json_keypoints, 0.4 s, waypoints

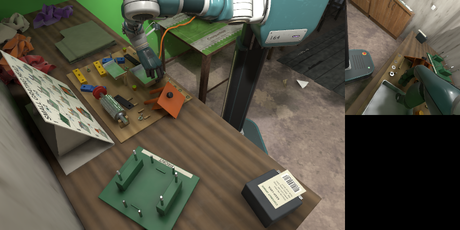R 20 -462 847, -1 1 -100, 82 57 0, 24, tips 15 27 124, 23 66 125, 7 66 125, -10 40 66, -22 39 59. Base. Camera 838 -437 1556, -64 4 -77, 8 100 -2
{"arm": {"points": [20.3, -462.9, 967.5, 1.5, -474.4, 847.5, 37.7, -449.3, 847.5], "thumb": [14.6, 27.1, 124.2], "index": [23.5, 65.9, 125.4], "middle": [6.7, 66.5, 125.1], "ring": [-10.0, 40.4, 65.9], "little": [-21.7, 39.5, 59.2]}, "base": [0.0, 0.0, 0.000]}

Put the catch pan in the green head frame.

{"arm": {"points": [19.1, -462.8, 950.9, 1.2, -475.3, 830.8, 37.5, -449.7, 831.0], "thumb": [14.7, 26.9, 124.3], "index": [23.2, 66.7, 125.7], "middle": [6.8, 66.7, 125.2], "ring": [-10.2, 39.8, 66.2], "little": [-20.9, 39.4, 60.0]}}
